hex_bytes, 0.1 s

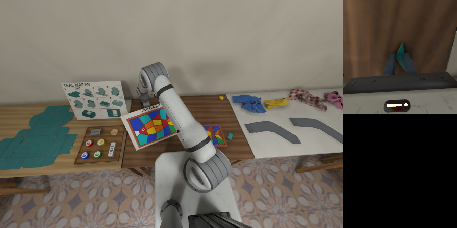R -206 800 595, 0 100 0, 37 0 -93, 20. Base. Camera 820, 0 83 56, 100 0 0

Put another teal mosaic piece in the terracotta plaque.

81C80077181780B7E3DAB800800800
